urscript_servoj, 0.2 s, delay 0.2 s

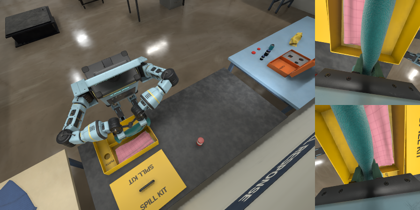R joints 118 38 -82 115 94 -97 -11, 437 -140 973, -1 0 -100, 100 -1 -1, 22. L joints 142 16 -109 106 111 -73 -8, 432 30 975, 0 1 -100, -100 0 0, 21. Torso joints 402. Base. Camera 909 -54 1973, -48 23 -85, 51 86 -6
servoj([2.0525, 0.6560, -1.4341, 2.0139, 1.6449, -1.6968, -0.1967]) # right
rq_move(204) # right
servoj([2.4804, 0.2852, -1.9100, 1.8525, 1.9305, -1.2811, -0.1325]) # left
rq_move(206) # left
set_torso([0.402])
set_base([0.000, 0.000, 0.0000])

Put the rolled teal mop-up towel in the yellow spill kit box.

servoj([2.0528, 0.6546, -1.4342, 2.0124, 1.6460, -1.6981, -0.1958]) # right
rq_move(217) # right
servoj([2.4808, 0.2873, -1.9102, 1.8542, 1.9295, -1.2811, -0.1335]) # left
rq_move(217) # left
set_base([0.000, -0.027, -0.0007])
